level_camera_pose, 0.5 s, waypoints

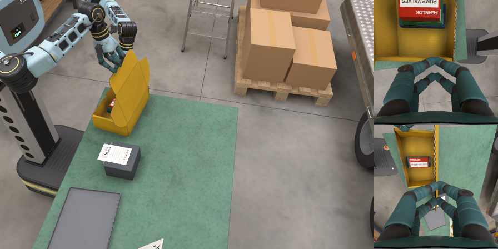R -224 825 926, 25 97 -7, 92 -26 -28, 0, tips 18 -1 129, 19 8 131, -19 6 131, -19 -3 129. L -231 1046 1110, -9 94 -34, -96 1 28, 0, tips 19 2 129, 19 -7 130, -19 -6 130, -19 3 130. Base. Camera 1135, 4 78 62, 100 -6 0
R444706481525597493592474472000t500500500i500500500m500500500r500500500 L442762527491594466404501528000t500500500i500500500m500500500r500500500 B500500500

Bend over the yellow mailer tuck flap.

R437723484542590487586456474000t500518490i500468479m500470480r500526483 L442763527490594467404500529001t500473481i500539467m500539466r500462464
